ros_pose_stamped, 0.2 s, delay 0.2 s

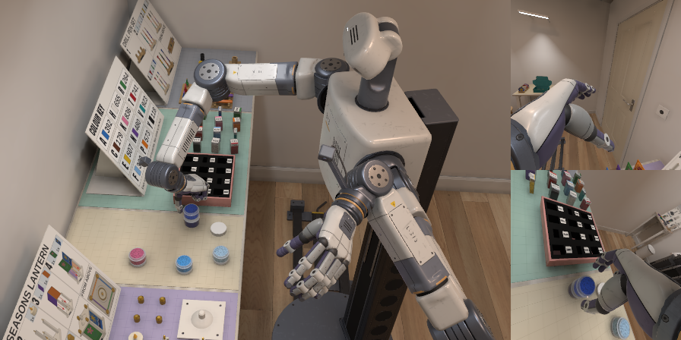R 478 -193 896, -1 0 -100, -81 -59 0, 68, tips 15 5 124, 24 88 125, 6 88 125, -10 41 66, -21 39 59. L 374 466 1403, 81 18 -56, -10 -90 -43, 96, tips 15 12 123, 21 -106 124, 4 -106 125, -13 -107 122, -28 -104 102. Base. Camera 574 1041 2192, -17 -71 -69, -98 20 3
right_pose: {position: {x: 0.4779, y: -0.1928, z: 0.8963}, orientation: {x: 0.891, y: -0.454, z: -0.003, w: 0.001}}
right_gripper: {position: 0.0682}
right_thumb: {thumb_x: 0.0153, thumb_y: 0.0050, thumb_z: 0.1243}
right_index: {index_x: 0.0236, index_y: 0.0881, index_z: 0.1252}
right_middle: {middle_x: 0.0063, middle_y: 0.0882, middle_z: 0.1254}
right_ring: {ring_x: -0.0100, ring_y: 0.0406, ring_z: 0.0663}
right_little: {little_x: -0.0213, little_y: 0.0392, little_z: 0.0594}
left_pose: {position: {x: 0.3738, y: 0.4658, z: 1.4026}, orientation: {x: -0.870, y: 0.143, z: -0.438, w: 0.174}}
left_gripper: {position: 0.0960}
left_thumb: {thumb_x: 0.0150, thumb_y: 0.0120, thumb_z: 0.1231}
left_index: {index_x: 0.0211, index_y: -0.1056, index_z: 0.1242}
left_middle: {middle_x: 0.0040, middle_y: -0.1062, middle_z: 0.1253}
left_ring: {ring_x: -0.0126, ring_y: -0.1069, ring_z: 0.1215}
left_little: {little_x: -0.0282, little_y: -0.1044, little_z: 0.1022}
base: {forward: 0.0000, left: 0.0000, turn_left: 0.000}

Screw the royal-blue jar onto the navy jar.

right_pose: {position: {x: 0.4775, y: -0.1934, z: 0.8810}, orientation: {x: 0.891, y: -0.455, z: -0.001, w: 0.001}}
right_gripper: {position: 0.0678}
right_thumb: {thumb_x: 0.0154, thumb_y: 0.0051, thumb_z: 0.1244}
right_index: {index_x: 0.0236, index_y: 0.0878, index_z: 0.1251}
right_middle: {middle_x: 0.0063, middle_y: 0.0884, middle_z: 0.1255}
right_ring: {ring_x: -0.0100, ring_y: 0.0406, ring_z: 0.0664}
right_little: {little_x: -0.0207, little_y: 0.0392, little_z: 0.0593}
left_pose: {position: {x: 0.3740, y: 0.4656, z: 1.4027}, orientation: {x: -0.870, y: 0.143, z: -0.438, w: 0.174}}
base: {forward: 0.0000, left: 0.0001, turn_left: 0.000}
